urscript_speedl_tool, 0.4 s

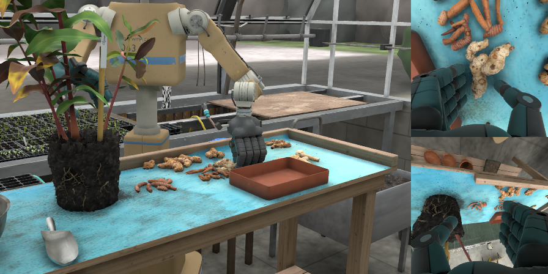R -406 309 1668, 56 80 -20, 61 -24 76, 104, tips 0 -67 181, 43 63 183, 14 63 183, -14 63 183, -43 63 183. L 149 533 1743, 1 100 -1, -40 2 92, 66, tips 0 47 180, 43 -44 184, 14 -44 184, -14 -44 184, -43 -44 184. Camera 563, 0 24 97, 100 -2 0

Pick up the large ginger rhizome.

speedl(in_tool([0.000, 0.000, 0.000, 0.00, 0.00, 0.00]), a=5) # right
rq_move(85) # right
set_thumb([0.000, 0.000, 0.000]) # right
set_index([0.000, 0.000, 0.000]) # right
set_middle([0.000, 0.000, 0.000]) # right
set_ring([0.000, 0.000, 0.000]) # right
set_little([0.000, 0.000, 0.000]) # right
speedl(in_tool([0.001, 0.000, 0.006, 0.00, 0.00, 0.00]), a=5) # left
rq_move(148) # left
set_thumb([0.000, 0.000, 0.000]) # left
set_index([0.000, 0.000, 0.000]) # left
set_middle([0.000, 0.000, 0.000]) # left
set_ring([0.000, 0.000, 0.000]) # left
set_little([0.000, 0.000, 0.000]) # left
